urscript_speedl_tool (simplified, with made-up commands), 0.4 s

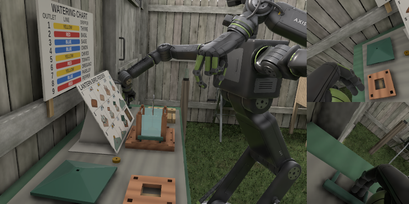R -154 424 1447, -1 100 0, 12 0 99, 28, tips 15 25 124, 23 68 125, 7 69 125, -10 40 66, -22 39 60. L 158 111 634, 0 100 1, 96 0 28, 26, tips 15 -26 124, 24 -67 125, 6 -67 125, -10 -40 66, -21 -39 60. Base. Camera 1271, 1 26 97, 100 -4 0

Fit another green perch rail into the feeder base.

right: speedl(in_tool([0.001, 0.000, 0.001, 0.00, 0.00, 0.00]), a=5)
right: rq_move(207)
right: set_thumb([0.000, 0.015, 0.000])
right: set_index([0.000, -0.010, 0.000])
right: set_middle([0.000, -0.013, 0.000])
right: set_ring([0.000, 0.000, 0.000])
right: set_little([0.000, 0.000, 0.000])
left: speedl(in_tool([0.000, 0.000, 0.000, 0.00, 0.00, 0.00]), a=5)
left: rq_move(186)
left: set_thumb([0.000, 0.000, 0.000])
left: set_index([0.000, 0.000, 0.000])
left: set_middle([0.000, 0.000, 0.000])
left: set_ring([0.000, 0.000, 0.000])
left: set_little([0.000, 0.000, 0.000])
set_base([0.000, 0.000, 0.000])
